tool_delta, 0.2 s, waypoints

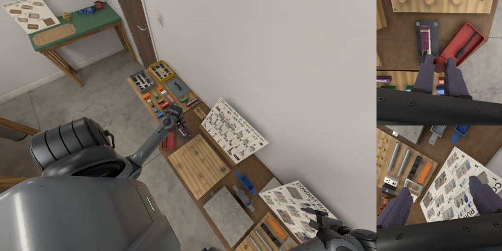R 514 665 -171, 0 100 0, 20 0 98, 94. L -69 797 340, 0 100 0, -89 0 -46, 21. Base. Camera 1054, 0 91 40, 100 0 0

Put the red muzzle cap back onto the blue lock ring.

R500501500 L460491466500500495490 B500500500
